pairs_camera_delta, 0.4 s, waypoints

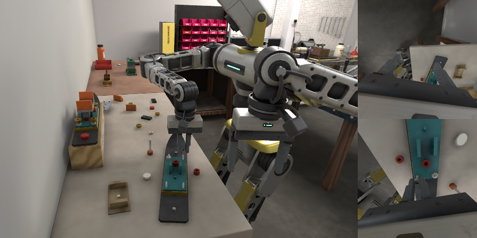R 16 104 838, -3 91 42, -99 3 -13, 15. L 158 98 506, -3 91 42, -100 -3 -1, 88. Base. Camera 514, 3 -91 -42

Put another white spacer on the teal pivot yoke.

R: position x=-1 y=+20 z=+9 rotation rx=+0.3 ry=-0.8 rz=-0.3 grip=-15 | L: position x=+0 y=+1 z=-1 rotation rx=+0.6 ry=+0.1 rz=+0.0 | base forward=+0 left=+0 turn_left=+0.0
